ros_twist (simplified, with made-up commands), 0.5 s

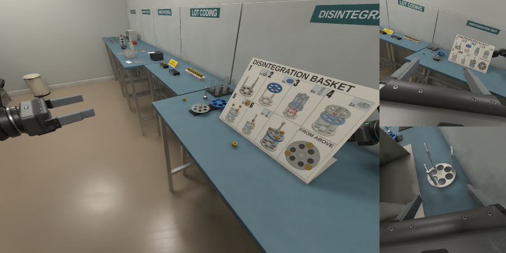R 651 -494 48, 69 33 -65, 43 -90 0, 110. L 492 335 215, 73 -68 -7, -68 -73 4, 110. Base. Camera 137 8 424, 80 7 -59, 9 -100 0

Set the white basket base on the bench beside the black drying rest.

right_twist: {linear: {x: 0.116, y: 0.054, z: -0.028}, angular: {x: 0.00, y: 0.00, z: -0.10}}
right_gripper: {position: 0.110}
left_twist: {linear: {x: 0.000, y: 0.000, z: 0.000}, angular: {x: 0.00, y: 0.00, z: 0.00}}
left_gripper: {position: 0.110}
cmd_vel: {linear: {x: 0.000, y: 0.000}, angular: {z: 0.000}}
